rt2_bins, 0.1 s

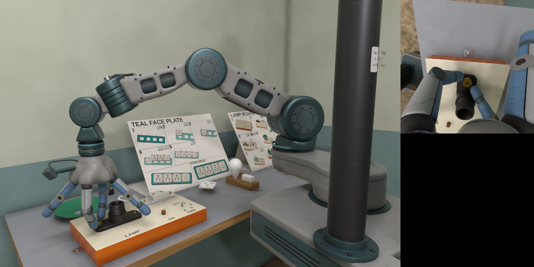R 370 489 70, 0 0 -100, 91 -41 0, 27, tips 0 -24 158, 123 0 139, 0 23 158, -121 0 141. Base. Camera -325 525 374, 90 -41 -15, -42 -91 -2

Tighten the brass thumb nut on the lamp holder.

0 128 128 128 128 128 144 215 128 128 128 128 128 128 128 126 128 128 128 128 128 128 128
